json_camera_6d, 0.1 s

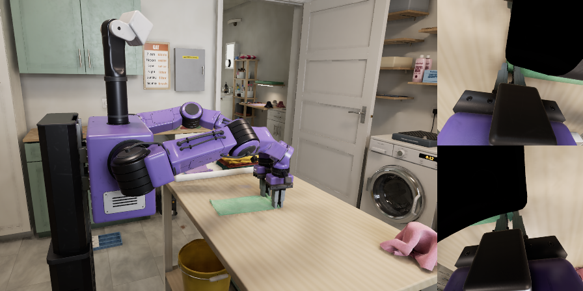R 230 229 1174, -2 96 27, 96 -6 29, 14. L 199 203 1274, 1 99 15, -96 5 -29, 14. Base. Camera 1357, 2 -97 -24
{"right": {"position": [0.230, 0.229, 1.174], "rotation": [-0.295, -0.264, 0.918, 0.955, -0.058, 0.290], "gripper": 0.014}, "left": {"position": [0.199, 0.203, 1.274], "rotation": [0.293, 0.144, -0.945, -0.956, 0.055, -0.288], "gripper": 0.014}, "base": [0.000, 0.000, 0.000]}

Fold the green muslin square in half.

{"right": {"position": [0.226, 0.234, 1.174], "rotation": [-0.295, -0.263, 0.919, 0.955, -0.048, 0.293], "gripper": 0.007}, "left": {"position": [0.195, 0.208, 1.274], "rotation": [0.293, 0.144, -0.945, -0.956, 0.055, -0.288], "gripper": 0.007}, "base": [0.000, 0.000, 0.000]}
